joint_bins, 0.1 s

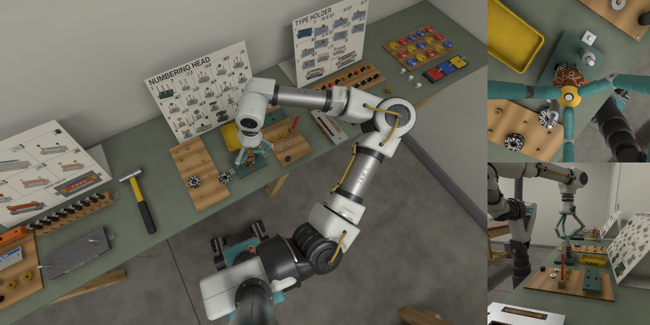R joints 131 51 -111 114 -69 87 51, 444 -161 99, 0 0 -100, -99 -14 0, 24, tips 0 -17 165, 17 10 167, -17 9 167. Torso joints 251. Camera 142 -27 868, 34 -12 -93, -35 -94 0

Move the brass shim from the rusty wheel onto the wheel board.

128 124 130 124 131 129 127 14 128 128 128 128 128 128 128 128 128 128
